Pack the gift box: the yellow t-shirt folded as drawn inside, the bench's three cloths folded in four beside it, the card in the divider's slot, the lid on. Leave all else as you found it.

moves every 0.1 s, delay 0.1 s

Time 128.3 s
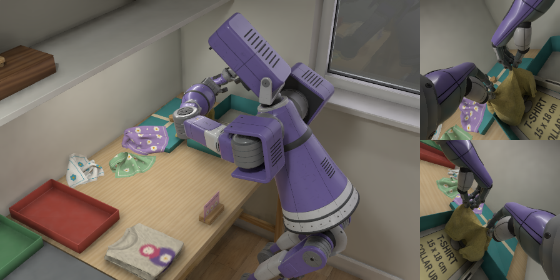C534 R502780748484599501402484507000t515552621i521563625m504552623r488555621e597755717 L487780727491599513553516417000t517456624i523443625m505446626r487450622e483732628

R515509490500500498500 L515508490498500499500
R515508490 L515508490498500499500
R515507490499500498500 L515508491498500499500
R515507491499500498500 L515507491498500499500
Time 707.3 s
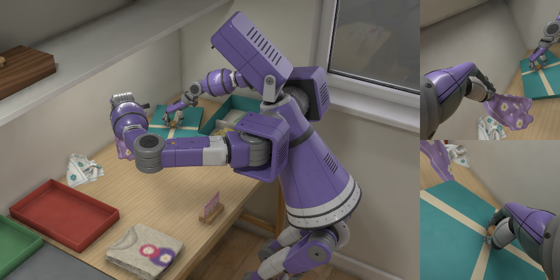C534 R461811747497600497401497510015t516535622i522563624m504569624r488562622e551736723 L420750667490595531529532410000t515451622i523442627m504458623r487453622e458719561

L513539483495498498500
R503506500500500499500 L515537481495498498500
L517533482495498498500
L519532485495498498500e503506488
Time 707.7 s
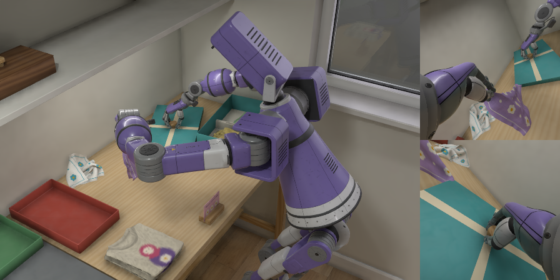C534 R461811747497600498401497510015t516536622i522563624m504569624r488562622e551736723 L425768659492597524532525409000t515451622i523443627m504458623r487453622e459723555

L521532487495497498500e503506489
Rt503524490i499485495 L523531489495497498500
L525530491496496498500
L527529492496496498500
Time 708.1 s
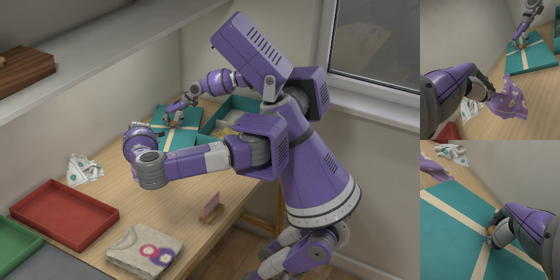C534 R461811747497600498401497510015t516536622i522563624m504569624r488562622e551736723 L434781653493598517536518409000t515451622i523443627m504458623r487453622e460726551

L526527493496496498500
L526526495496496498500
L527524497497496498500
L527521500497496499500
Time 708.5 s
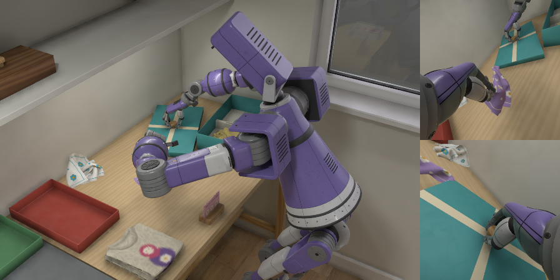C534 R461811747497600498401497510015t516536622i522563624m504569624r488563622e551736723 L445793650495599511542512410000t515451622i523442627m504458623r487453622e462733549

L529520505497496499500
L531519509497496499500
L532518513497495499500e500516521
L533516516497495498500e500516526
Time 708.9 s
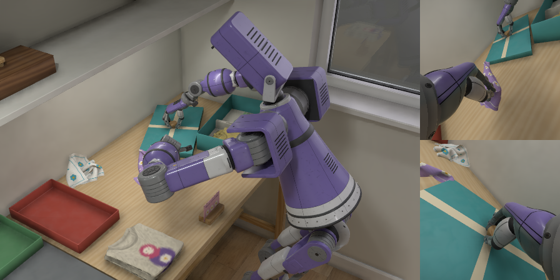C534 R461811747497600498401497510015t516536622i522563624m504569624r488563622e551736723 L457801651496600507548508412000t515451622i523442627m504458623r487453622e463740553

L533514520498495498500e502518529
L534513522498495499500e504519532
L533510524499495500500e505518535
L534509526499495500500
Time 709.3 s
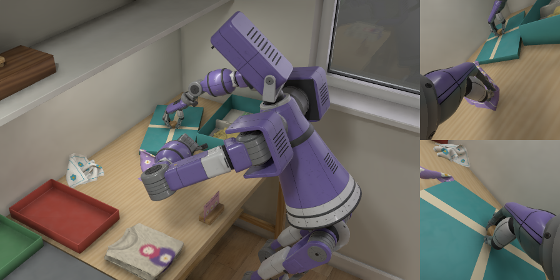C534 R461811747497600498400497510015t516536622i522563624m504569624r488563622e551736723 L471807659498600504554504416000t515451622i523442628m504458623r487453622e463747564

L532507527499496500500
L529504527500496500500
L524504523500497500500
L517502517500498500500
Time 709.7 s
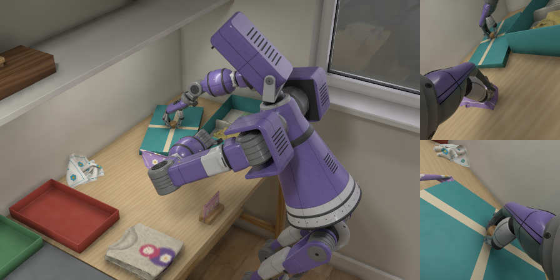C534 R461811747497600498400497510015t516536622i522563624m504569624r488563622e551736723 L484810670498600503560503420000t515451622i522442628m504458623r487453622e467755580

L510501509e504501512
hold
hold
L500501500
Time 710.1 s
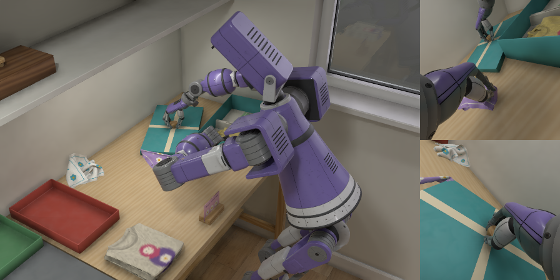C534 R462811747497600498400498510015t516535622i522563624m504569624r488562622e551736723 L489810674498600503562504421000t515451622i522442628m504458623r487453622e470756586

L500501500
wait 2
L502501499
L504501498
L507502498499501499500
L509502497
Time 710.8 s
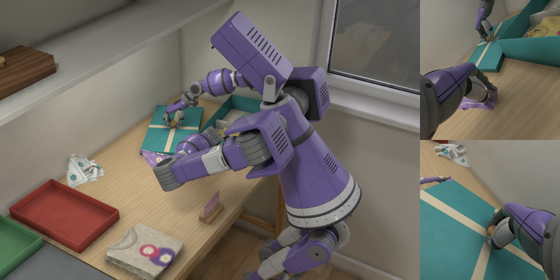C534 R462811747497600498400498510015t516535622i522563624m504569624r488562622e551736723 L489811674498600503562504421000t515451622i522442628m504458623r487453622e470757586

L510502497499501499500
L510501497499501499500t504475486
L508501497498500499500
L508501497
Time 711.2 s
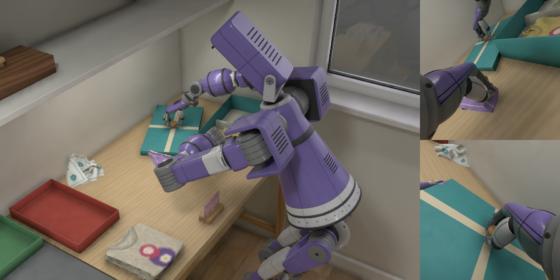C534 R462811747497600498400498510015t516536622i522563624m504569624r488562622e551736723 L493811673499600502561502421000t515451622i522442628m504458623r487453622e471758587

L506501499499500499500
L504501499
hold
hold
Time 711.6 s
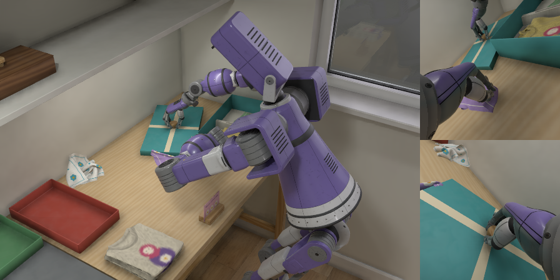C534 R462811747497600498400498510015t516536622i522562624m504569624r488562622e551736723 L496811672500600500562500421000t515450622i522442628m504458623r487453622e471759588

hold
L497501497
L495501493
L492501489e494496487
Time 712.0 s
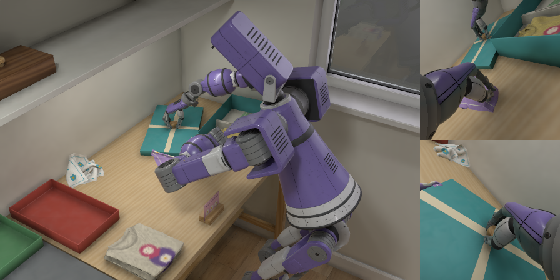C534 R462811747497600498400498510015t516535622i522562624m504569624r488562622e551736723 L495812671500600500562500421000t515450622i522442628m504458623r487453622e471759587

L490500487e493494484
Ri498485495m500489497 L488500485e493495481
L487500484501500500500e494496479
L487501484e494496479
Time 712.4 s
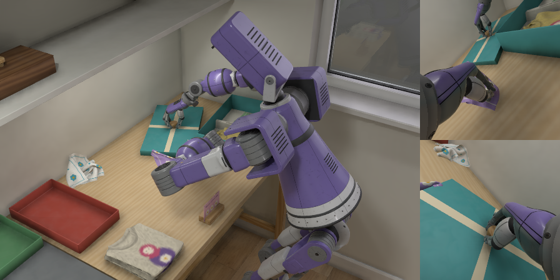C534 R462811747497600498400498510015t516535622i522562624m504569624r488562622e551736723 L492812665500600500561500421000t515450622i522442628m504458623r487453622e469757581

L487500484e495495480
L487500484e496494480
L487500484500500501500
L487501485
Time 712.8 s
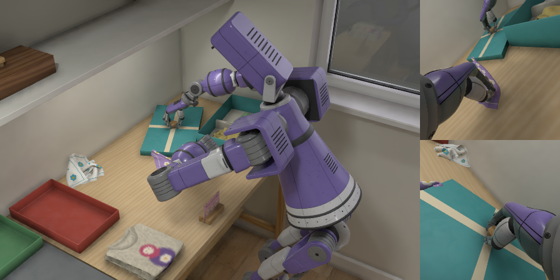C534 R462810747497600498400498509015t515535622i521562624m504569624r488562622e551736723 L487811659500600501562501421000t515451622i522442628m504458623r487453622e467755572

L486501484
L485501485
L485502485
L486502485
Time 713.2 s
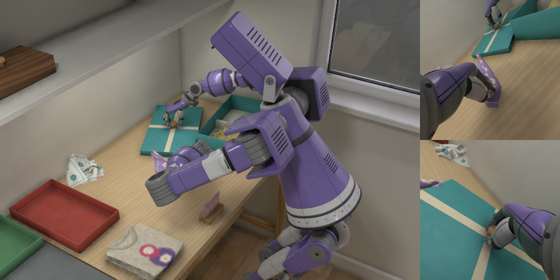C534 R462810747497600498400498509015t515535622i521562624m504569624r488562622e551736723 L480812652499600501562502421000t515451622i522442628m504458623r487453622e466753563

L486502485e499491481
L486502485e499490481
L486502484e500491481
L488502483
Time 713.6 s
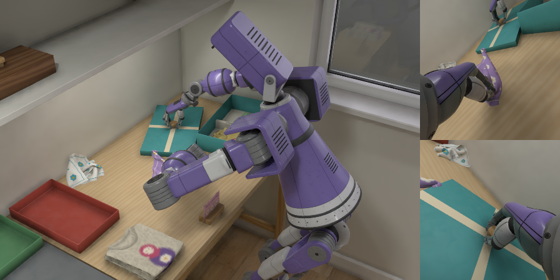C534 R462810747497600498400498509015t515535622i521562624m504569624r488562622e551736723 L475812645499600501562502421000t515450622i522442628m504458623r487453622e466750556

L489501483
L489501485
L491502486
L492502489
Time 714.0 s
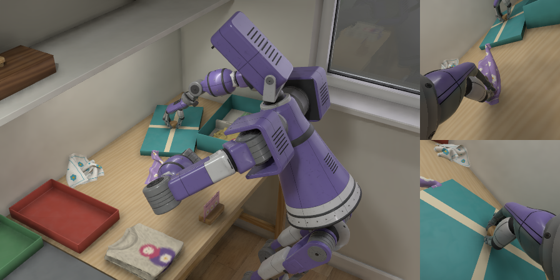C534 R462810747497600498400498509015t515535622i521562624m504569624r488562622e551736723 L470813638499600501562502421000t515450622i522442628m504458623r487453622e467747548

L495501492
L497501496
hold
Rt505524490i499485494
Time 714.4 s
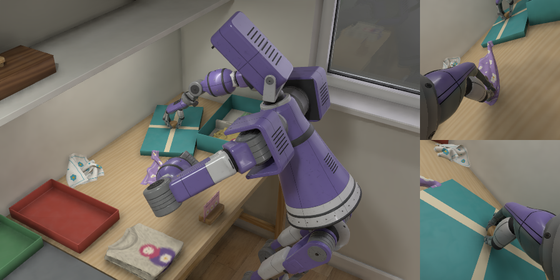C534 R462810747497600498400498509015t515535622i521562624m504569624r488562622e551736723 L468813636499600501562502421000t515450622i522442628m504458623r487453622e467746544

hold
L500500500
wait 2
L498500499
L497500497
L495499495
L493498493
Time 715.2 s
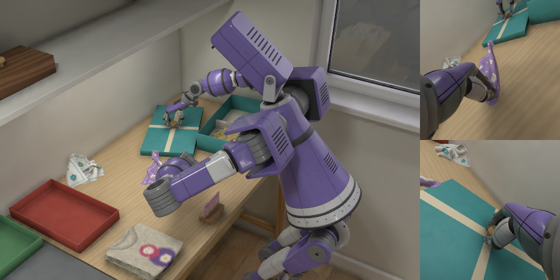C534 R462811747497600498400498509015t516535622i521562624m504569624r488562622e551736723 L468813635499600501562502421000t515450622i522442628m504458623r487453622e468745543

L492498493
L492498493
L493498493
L493498493
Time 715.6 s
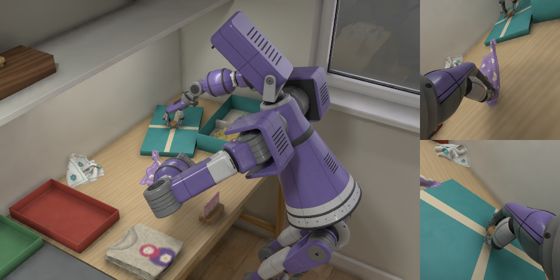C534 R462811747497600498400498509015t516535622i521562624m504569624r488562622e551736723 L465812632499600501562502421000t515450622i522442628m504458623r487453622e468744540

L492498493
L492498493
L494499494
L496500496
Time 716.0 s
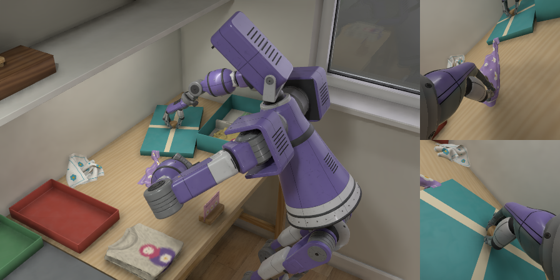C534 R462811747497600498400498509015t516535622i521562624m504569624r488562622e551736723 L462811629499600501562502421000t515450622i522442628m504458623r487453622e469742537

hold
L499500498
hold
hold
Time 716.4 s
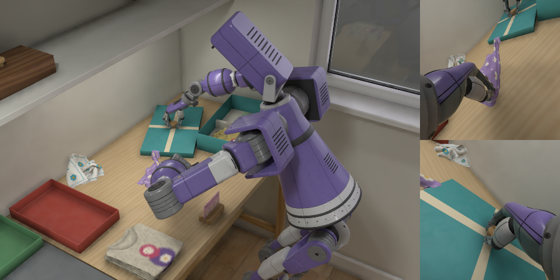C534 R462811747497600498400498509015t516535622i521562624m504569624r488562622e551736723 L461811628499600501562502421000t515450622i522441628m504458623r487453622e469741536

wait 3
R501507501 L499495504500501500500e497495502
L498489509501502501500e495493505
R502508501 L498482514502502502500
R502509501 L498477518503503502500
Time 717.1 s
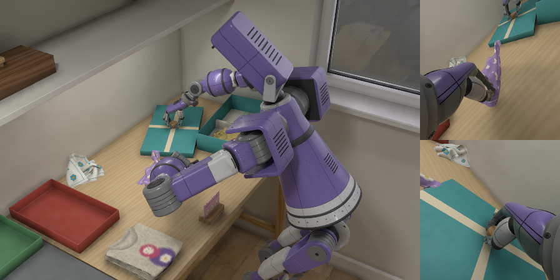C534 R462811747498600498400498509015t516535622i521562624m504569624r488562622e551736723 L461808631498600503560503420000t515450622i522442628m504458623r487453622e468740537

L497473521503504502500
R501510500 L497472523503504502500
L497473523504503502500
L497474522504503502500
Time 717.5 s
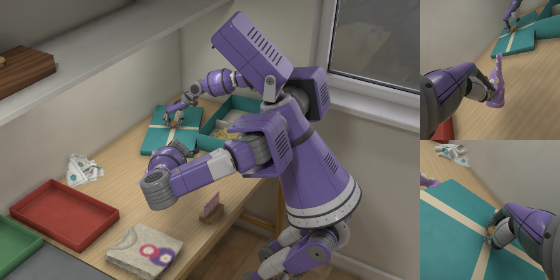C534 R462811747497600498400498509015t516535622i521562624m504569624r488562622e551737723 L460796639495600507556509418000t515450622i522442628m504458623r487453622e466737541

L498474523504504502500e493490513
L498474523504504503500e493490513
L499475523504503503500e493490513
Rt503525489i499486495m501491498 L498476521504503502500e495492513
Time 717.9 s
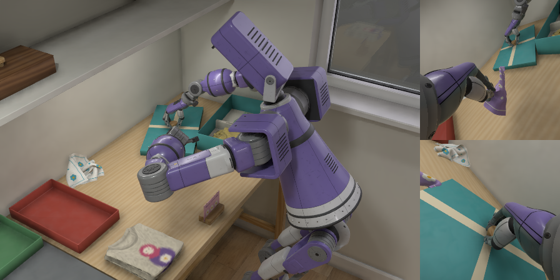C534 R461811747498600498400498509015t516535622i521562624m504569624r488562622e551737723 L459785648492599514552516416000t515450622i522442628m504458623r487453622e463734547

L498476522504503502500
L498476522504503502500
L499478523504504502500
L499478523504504502500
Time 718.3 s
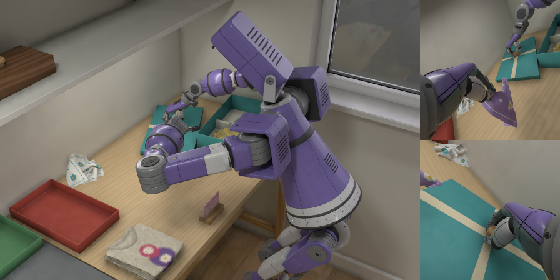C534 R462811747497600498400498510015t516535622i522562624m504569624r488562622e551737723 L459775657490598519548522415000t515450622i522442628m504458623r487453622e461730552

L498480524504503502500
L498482525504503502500
L498483526504503502500
L498484525504503502500
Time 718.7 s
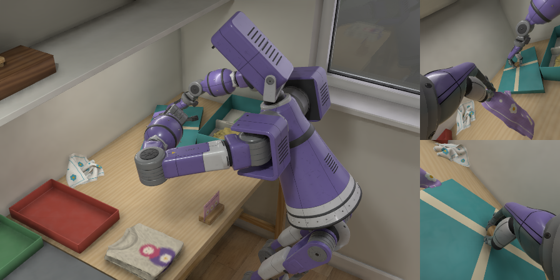C534 R462811747497600498401498510015t516535622i522562624m504569624r488562622e551737723 L459767667488596525542528414000t515451622i522442628m504458623r487453622e459728559

L498483524505503502500e498493517
L499482524505504502500
L499481522504504502500
L500479520504503502500
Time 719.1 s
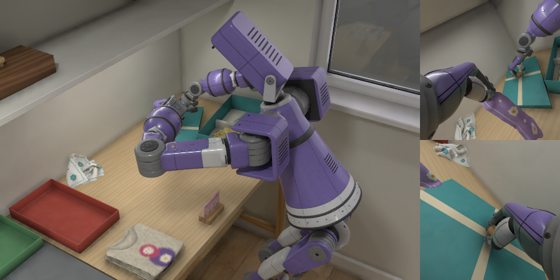C534 R462811747497600498401498510015t516535622i522562624m504569624r488562622e551737723 L458759677486594532537535414000t515451622i522442628m504458623r487453622e458726566

L501476517504503501500
L502476514503503501500
L501478510503503501500
L500484507
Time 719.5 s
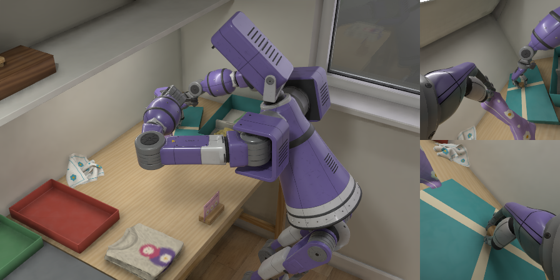C534 R462811747497600498401498510015t516535622i522562624m504569624r488562622e551737723 L459750683486592537533539414000t515451622i522442628m504458623r487453622e458722571

L499491504
hold
hold
hold
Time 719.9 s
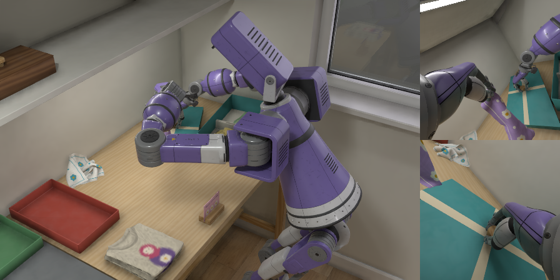C534 R461811747497600498401498510015t516535622i522562624m504569624r488562622e551737723 L459746685486591538531541414000t515451622i522442628m504458623r487453622e458720572

hold
hold
hold
hold
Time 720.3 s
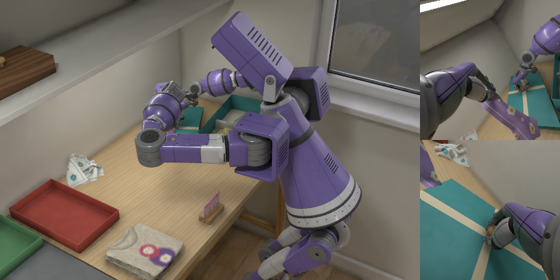C534 R461811747497600498401498510015t516535622i522562624m504569624r488562622e551737723 L459746685486591538531541414000t515451622i522442628m504458623r487453622e458721572

hold
hold
hold
hold
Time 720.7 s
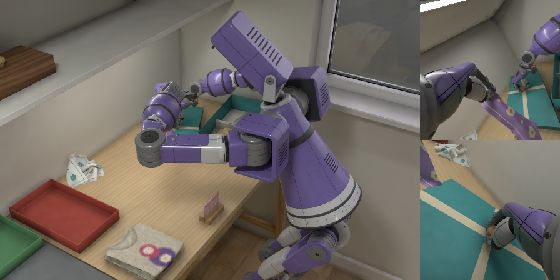C534 R461811747497600498401498510015t516535622i522562624m504569624r488562622e551737723 L459746685486591538531541414000t515451622i522442628m504458623r487453622e458721572

hold
hold
hold
hold
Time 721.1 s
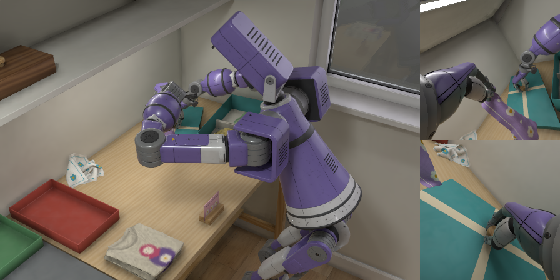C534 R461811747497600498401498510015t516535622i522562624m504569624r488562622e551737723 L459746685486591538531541414000t515451622i522442628m504458623r487453622e458721572

hold
hold
hold
hold
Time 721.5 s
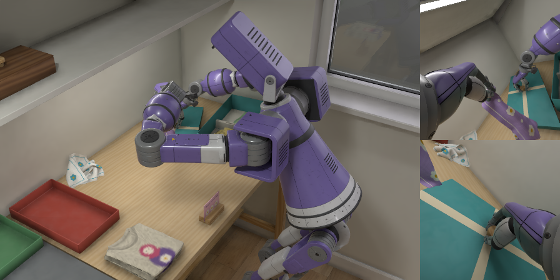C534 R461811747497600498401498510015t516535622i522562624m504569624r488562622e551737723 L459746685486591538531541414000t515451622i522442628m504458623r487453622e458721572

hold
hold
hold
hold
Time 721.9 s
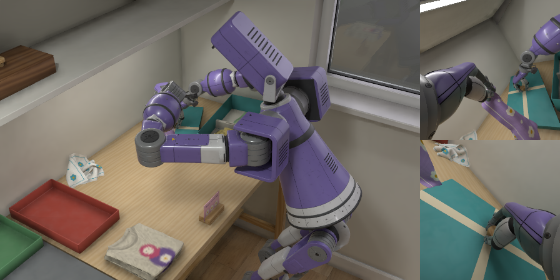C534 R461811747497600498401498510015t516535622i522562624m504569624r488562622e551737723 L459746685486591538531541414000t515451622i522442628m504458623r487453622e458721572

L500499501
L500497500
L500495500
L500494500
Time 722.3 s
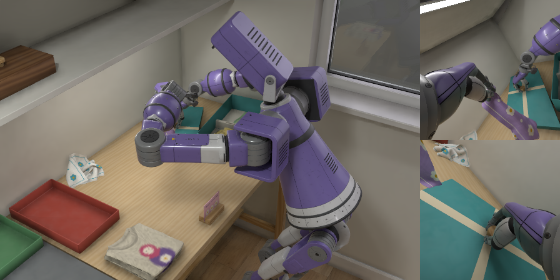C534 R461811747497600498401498510015t516535622i522562624m504569624r488562622e551737723 L460745685486591538532541414000t515451622i522442628m504458623r487453622e458720572

L501494500e500492499
R502510500 L501493500
L501493500
L501493499
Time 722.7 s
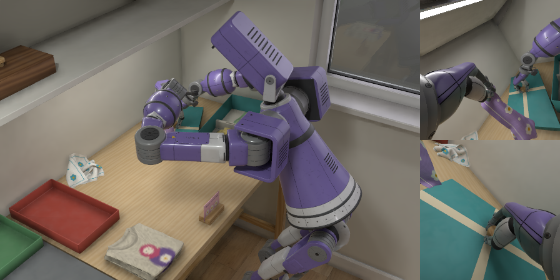C534 R462811747497600498401498510015t516535622i522562624m504569624r488562622e551736723 L460743684486591538532541414000t515451622i522442628m504458623r487453622e458718572

L501492499
L501492499
L501493500
L501494500
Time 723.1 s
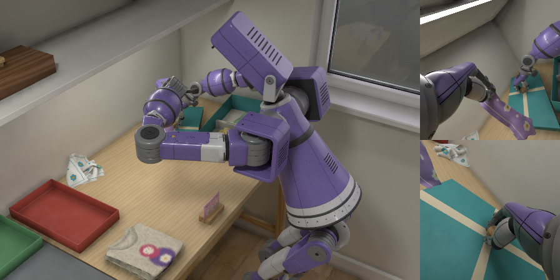C534 R461811747497600498401498510015t516535622i522562624m504569624r488562622e551736723 L461741684486591538531541414000t514451622i522442628m504458623r487453622e458717572

hold
hold
hold
hold
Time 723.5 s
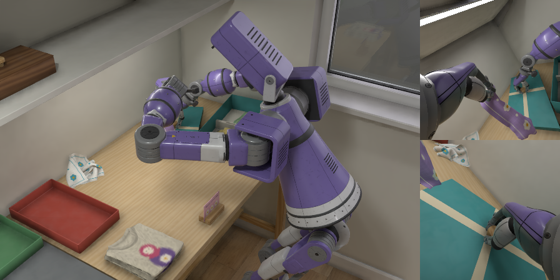C534 R461811747497600498400498510015t516535622i522562624m504569624r488562622e551736723 L461740684486591538532540414000t514451622i522442628m504458623r487453622e458716572

hold
hold
hold
hold
